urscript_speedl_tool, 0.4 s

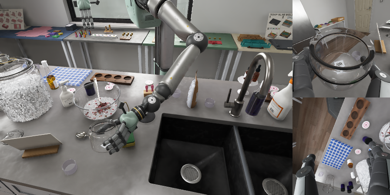R -384 302 1176, 0 100 0, 30 0 -95, 126, tips 0 -75 145, 23 74 147, 0 74 147, -23 74 147. L -173 520 421, -78 21 -59, -54 26 80, 101, tips 0 59 145, 23 -58 146, 0 -59 146, -23 -59 147. Base. Camera 1597, -2 62 79, 100 3 0

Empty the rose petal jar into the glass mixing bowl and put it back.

speedl(in_tool([0.000, 0.001, 0.000, 0.00, 0.00, 0.00]), a=5) # right
rq_move(0) # right
set_thumb([0.000, 0.000, 0.000]) # right
set_index([0.000, 0.000, 0.000]) # right
set_middle([0.000, 0.000, 0.000]) # right
set_ring([0.000, 0.000, 0.000]) # right
speedl(in_tool([-0.207, -0.013, 0.074, -0.20, -0.29, -0.51]), a=5) # left
rq_move(82) # left
set_thumb([0.000, 0.000, 0.000]) # left
set_index([0.000, 0.000, 0.000]) # left
set_middle([0.000, 0.000, 0.000]) # left
set_ring([0.000, 0.000, 0.000]) # left
set_base([0.000, 0.000, 0.000])
